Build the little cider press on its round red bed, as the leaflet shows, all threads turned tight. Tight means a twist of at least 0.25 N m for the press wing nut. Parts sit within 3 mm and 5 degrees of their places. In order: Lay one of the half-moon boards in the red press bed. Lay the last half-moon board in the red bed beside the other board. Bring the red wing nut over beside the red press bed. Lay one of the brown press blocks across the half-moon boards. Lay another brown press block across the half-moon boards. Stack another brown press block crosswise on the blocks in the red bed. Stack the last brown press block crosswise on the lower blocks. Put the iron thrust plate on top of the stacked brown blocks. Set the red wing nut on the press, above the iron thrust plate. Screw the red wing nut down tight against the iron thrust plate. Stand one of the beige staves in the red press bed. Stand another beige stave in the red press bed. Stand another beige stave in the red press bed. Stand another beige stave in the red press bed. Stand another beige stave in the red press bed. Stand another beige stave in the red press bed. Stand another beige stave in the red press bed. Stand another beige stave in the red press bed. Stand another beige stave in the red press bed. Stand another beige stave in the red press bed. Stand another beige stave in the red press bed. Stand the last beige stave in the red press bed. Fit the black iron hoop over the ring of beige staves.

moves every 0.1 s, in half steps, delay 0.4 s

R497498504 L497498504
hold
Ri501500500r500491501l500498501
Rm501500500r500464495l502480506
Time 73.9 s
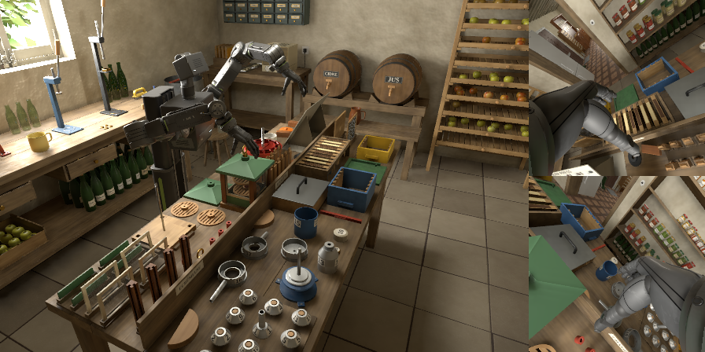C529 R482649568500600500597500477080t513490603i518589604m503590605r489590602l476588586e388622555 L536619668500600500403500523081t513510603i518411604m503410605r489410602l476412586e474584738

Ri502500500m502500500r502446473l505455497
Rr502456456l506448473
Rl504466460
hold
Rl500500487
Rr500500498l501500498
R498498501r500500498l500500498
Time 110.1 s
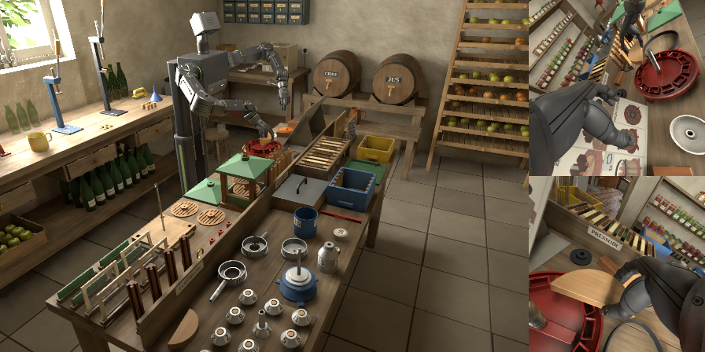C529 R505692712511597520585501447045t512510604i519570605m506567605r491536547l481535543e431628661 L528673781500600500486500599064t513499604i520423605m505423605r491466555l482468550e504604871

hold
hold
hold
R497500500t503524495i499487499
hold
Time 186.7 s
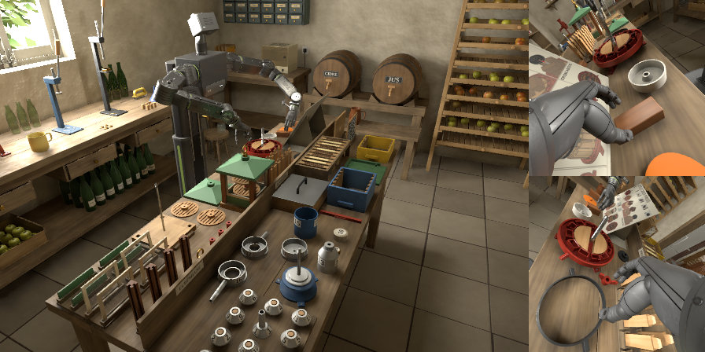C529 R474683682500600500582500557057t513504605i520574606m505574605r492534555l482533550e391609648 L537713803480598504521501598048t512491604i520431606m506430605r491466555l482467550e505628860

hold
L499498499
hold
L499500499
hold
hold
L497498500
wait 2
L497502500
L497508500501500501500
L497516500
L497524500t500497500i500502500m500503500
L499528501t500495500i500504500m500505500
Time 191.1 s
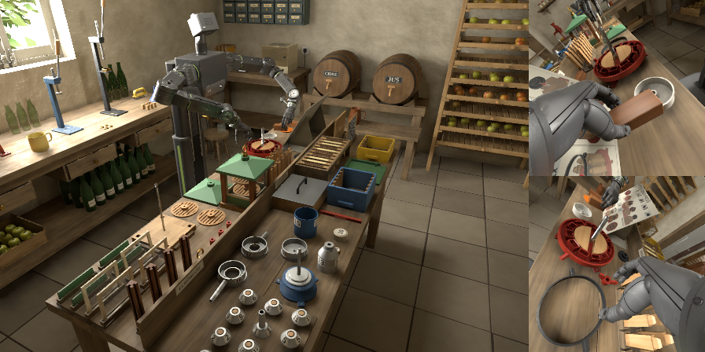C529 R474683682500600500582500557057t513504605i520574606m505574605r492534555l482533550e391609648 L532703791480598506527499596031t512484604i520441605m506440605r492466548l482466543e507624859

L432496362500516500500e534512391
L433500366499514499500e528512388
L436504372497512500500e521514386
L444512394497510500500
L456520416499508501500
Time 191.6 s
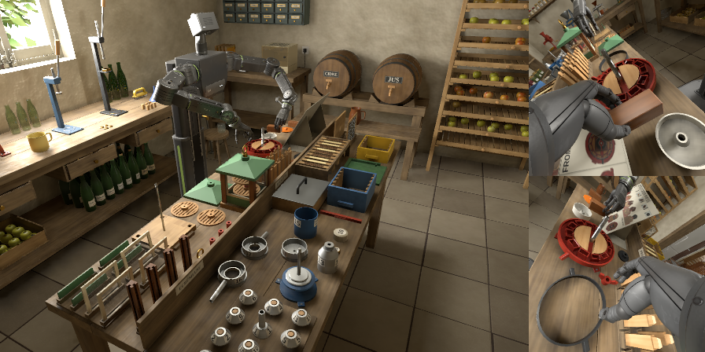C529 R474683682500600500582500557057t513504605i520574606m505574605r492534555l482533550e391609648 L520697766480598508536500593031t512484604i520441605m506440605r492466548l482466543e514624845

L470524446
L483524469
L492516488
L496508498499500499500
hold
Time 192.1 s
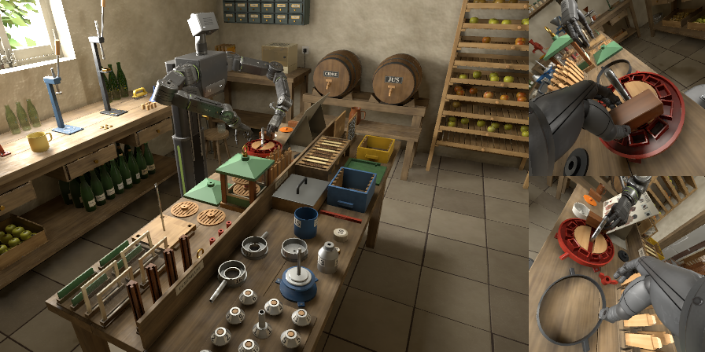C529 R474683681500600500582500557057t513504605i520574606m505574605r492534555l482533550e391609648 L509699743481598510544500590031t512484604i520441605m506440605r492466548l482466543e518627825

hold
hold
hold
hold
Lt503476493r500499499l500499499
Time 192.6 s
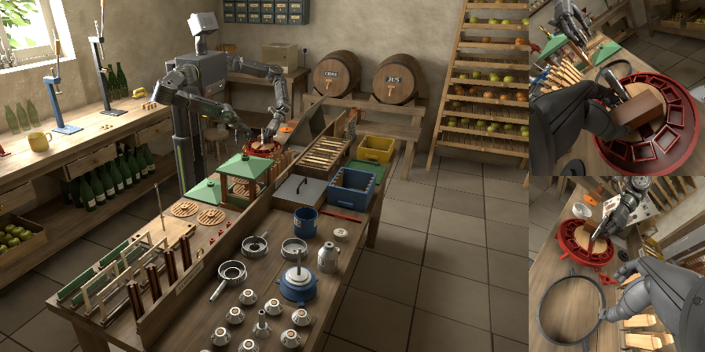C529 R474683681500600500582500557057t513504605i520574606m505574605r492534555l482533550e391609648 L507702739481598509545500589031t512484604i520441605m506440605r492466548l482466543e517629821

L500498503
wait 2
L498500504
L499502501501498501500
L499504501501498504500
L497506500501496504500
L499508501501498504500
L499508501
L499506501501498501500
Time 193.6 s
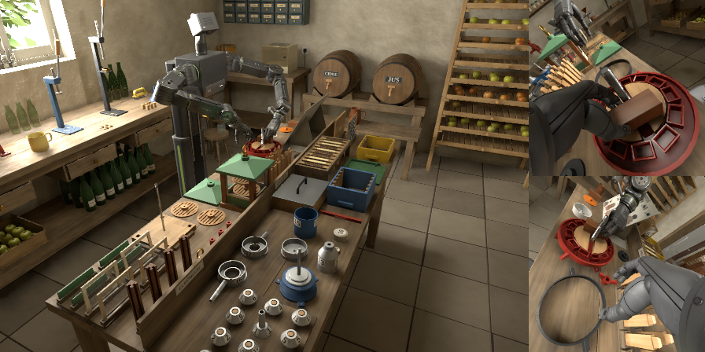C529 R474683681500600500582500557057t513504605i520574606m505574605r492534555l482533550e391609648 L507703739481598509545500589031t513483604i520440606m506440605r492465547l482465542e517629821

L499504501
hold
L499500501500500500500
hold
hold
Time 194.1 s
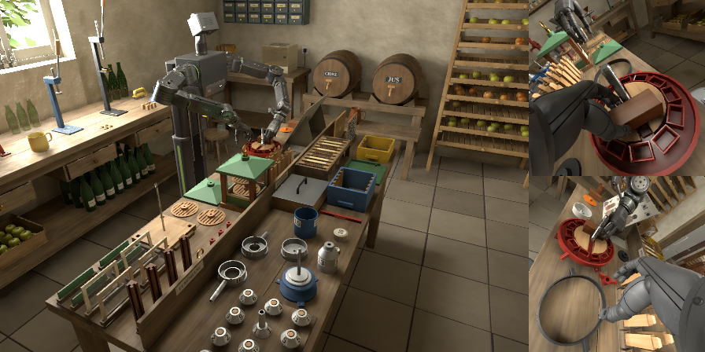C529 R474683681500600500582500557057t513504605i520574606m505574605r492534555l482533550e391609648 L507704739479597510544500590031t513483604i520440606m506440605r492465547l482465542e517631820

Lt502482496i498510498m499508498r500499500
Lt501494499i499503499m500503499
Lt500501500i500499500m500499500r500501500
Lt500501500i501499500r500501500
L500492503t500501500i501498500m500498500
L500482503t500502500i500498500m500497500
L500464506500498500500t500505500i500494500m500494500r500500501l500501501
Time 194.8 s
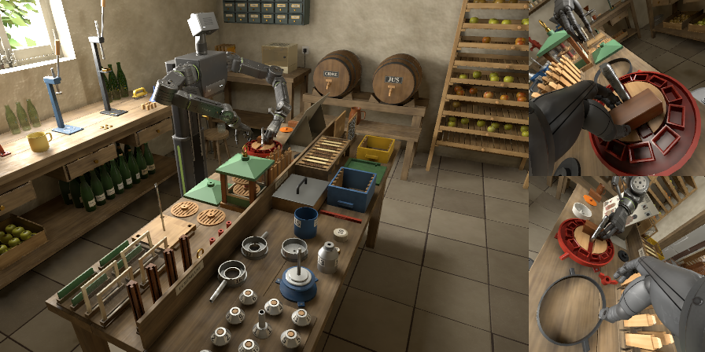C529 R474683681500600500582500557057t513504605i520574606m505574605r492534555l482533550e391609648 L507705739479597510543500590031t513484605i520440606m505440605r492464547l482465542e517631820

L501448510500494500500t500502500i500497500m500497500r500501503
L507442529500480500500t500504500i500494500m500494500l500502504e508456544
L517444552500462500500r500501505e503448578
L528454582500440500500l501501505e495440610
L537466607499420499500
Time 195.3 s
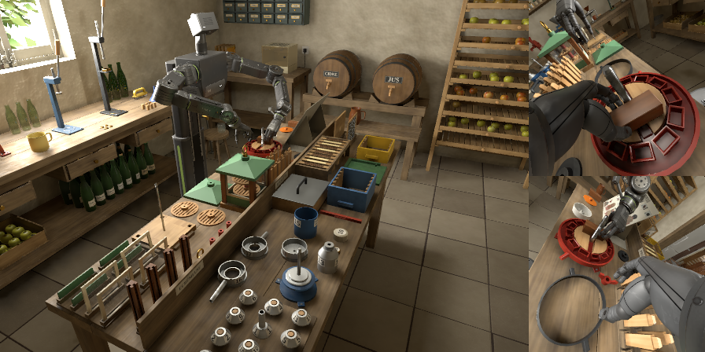C529 R474683681500600500582500557057t513504605i520574606m505574605r492534555l482533550e391609648 L507703739479597510543500590039t513487605i520436606m506436605r492465547l482465543e517630821

L542482624499408499500r500500502l501500503
L543494631499402499500r500500502
L540504631499400501500l500500501
L540514628497400503500
L540520628499398501500r500500501
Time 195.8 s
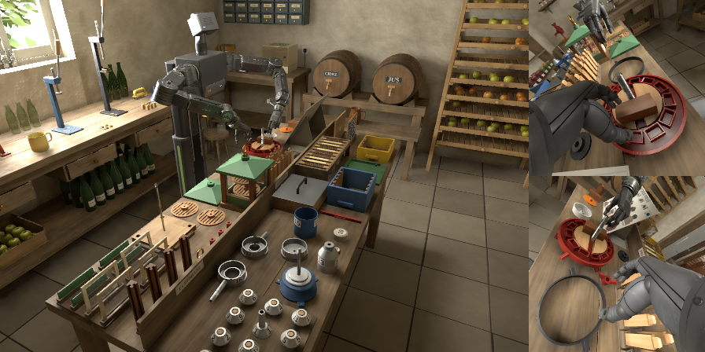C529 R474683681500600500582500557057t513504605i520574606m505574605r492534555l482533550e391609648 L511693749478597505517499599048t513491605i520431606m506430605r492467553l482467548e517620836

L543522631499398501500
L547522633500396497500
L549522634500396497500
L547522633500396497500
L547522633500396497500
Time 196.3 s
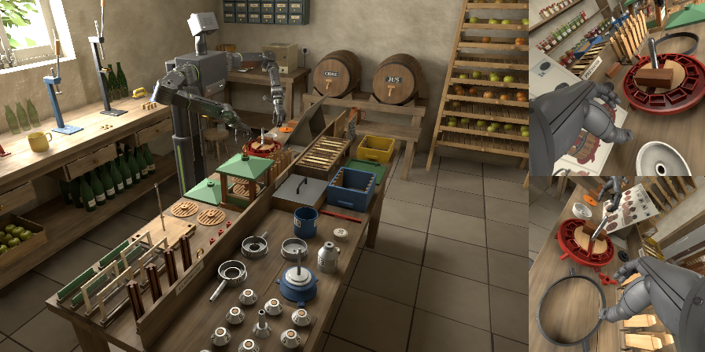C529 R474683682500600500582500557057t513504605i520574606m505574605r492534555l482533550e391609648 L520694773480597490453499588048t513491605i520431606m506430605r492467555l482467550e506616863

L547522630501396499500
L547524630503396497500
L547524630503396497500
L546526631503396497500
L545524630501396499500
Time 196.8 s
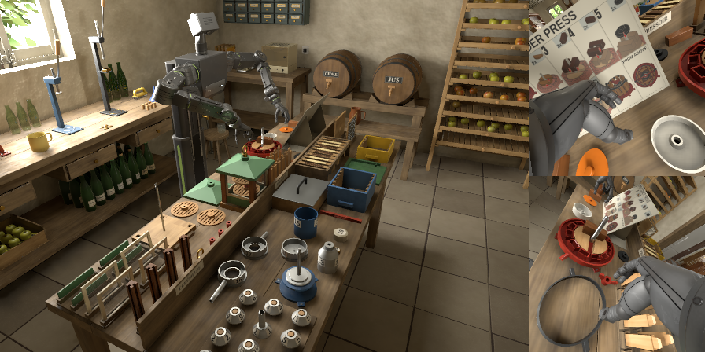C529 R474683682500600500582500557057t513504605i520574606m505574605r492534555l482533550e391609648 L529699799491597479407499538048t513491605i520431606m506430605r492467555l482467550e491618878

L544524630501396499500
L544526630503398500500
L543526625503400500500e522510483
L538530611503410500500
L534532591503424500500
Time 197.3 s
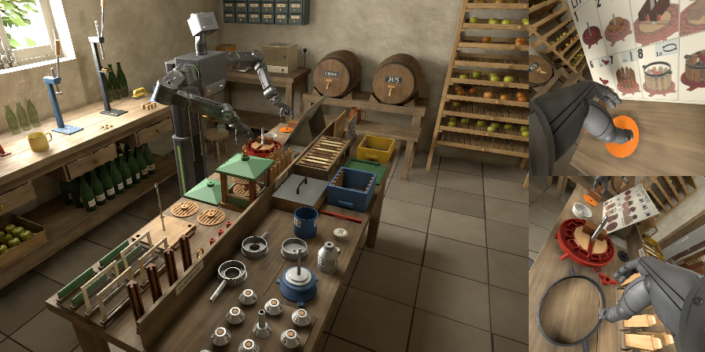C529 R474683682500600500582500557057t513504605i520574606m505574605r492534555l482533550e391609648 L539704824506598479405500470048t513491605i520431606m506430605r492467555l482467550e487617881

L522532563501446501500
L511528536501468501500
L505518517
L500510506
hold
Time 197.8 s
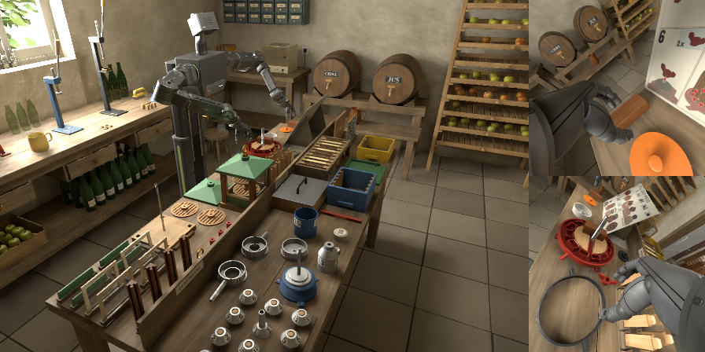C529 R474683682500600500582500557057t513504605i520574606m505574605r492534555l482533550e391609648 L547709847517598487440500420048t513491605i520431606m506430605r492467555l482467550e489618879

hold
hold
hold
hold
L499498499
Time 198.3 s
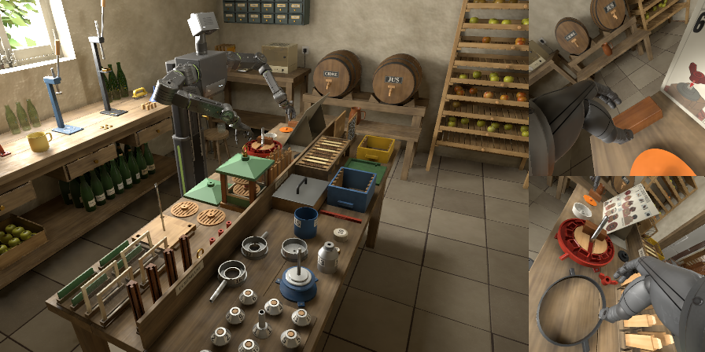C529 R474683682500600500582500557057t513504605i520574606m505574605r492534555l482533550e391609648 L549713851518598490452500412048t513491605i520431606m506430605r492467555l482467550e492620877

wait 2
L499502499
L499508499
L497516500
L499524501t500497500i499502500m500503500
L499528501t500495500i499505500m500505500
L499530501m500505500
L497524500t500496500i500505500m500505500
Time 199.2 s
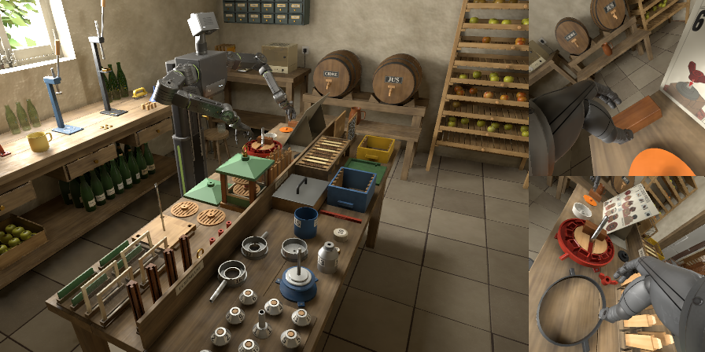C529 R474683682500600500582500557057t513504605i520574606m505574605r492534555l482533550e391609648 L549714851518598490452500412048t513491605i520431606m506430605r492467555l482467550e492621877

L499518499t500496500i500506500m500505500
Lt500496500i500506500m500505500
Lt500496500i500506500m500505500
L497502500t499500500i500501500m500506500
Lt500492499i500505499m499503499r500500499
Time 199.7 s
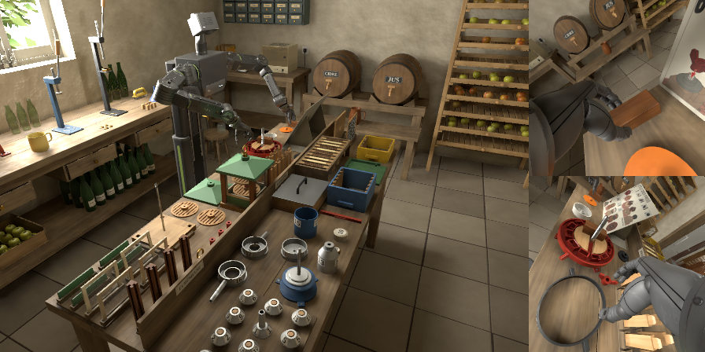C529 R474683682500600500582500557057t513504605i520574606m505574605r492534555l482533550e391609648 L549719851518598490452500412038t513486605i520436606m506436605r492467555l482467550e494623875

Lt501483496i499509497m499507497r500500498l500500498
Lt502475493i499512497m499509496r500500497
Ll501500498
Li499513497m500511497r500500498l501500498
L499500501500502500500r500500498
Lr500500498l500500498
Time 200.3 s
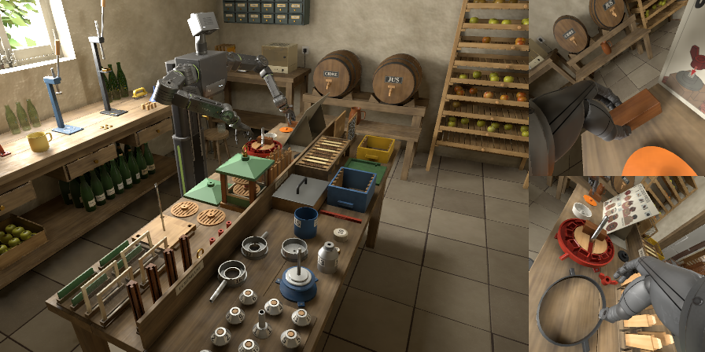C529 R474683682500600500582500557057t513504605i520574606m505574605r492534555l482533550e391609648 L549720851518598490452500412031t513484605i520440605m505440605r492467554l482467549e494624874

hold
Lr500500498l500500498
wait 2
L497492500r499499498l500499499
L497484500
L493470493500506500500
L485460481500516500500
L469458460500536500500m499511496r500499499l500499499
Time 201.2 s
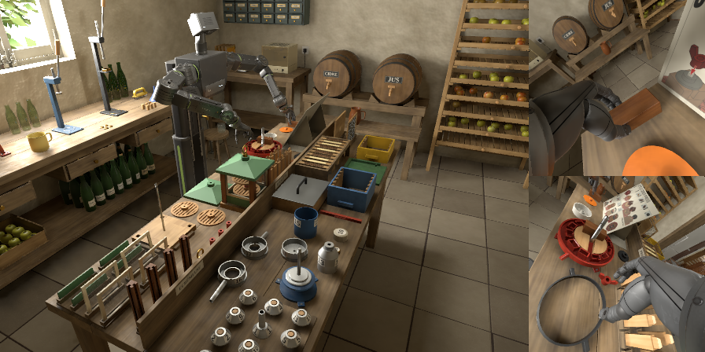C529 R474683682500600500582500557057t513504605i520574606m505574605r492534555l482533550e391609648 L549720851518598490451500413031t513484604i520441605m506441605r492467549l482467545e494624874

L453462440500556500500
L442468421499574499500
L432472407499586499500
L427476401499592499500
L423478397500594500500
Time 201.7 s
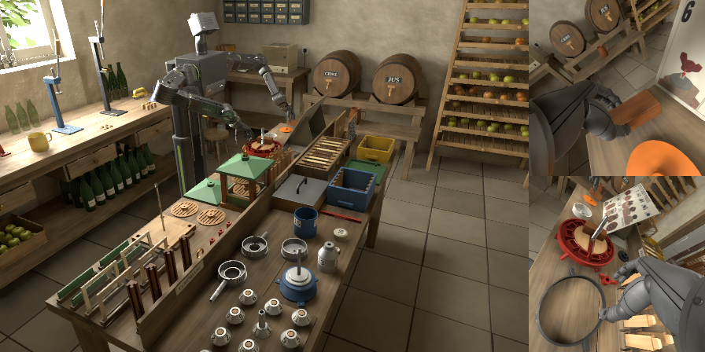C529 R474683682500600500582500557057t513504605i520574606m505574605r492534555l482533550e391609648 L548715849517598489445500416031t513484604i520441605m506440605r491466548l482466544e492622877

L423478397500594500500
L423478394500596500500
L423478394499596501500
L423478394499596501500
L423478394497596500500
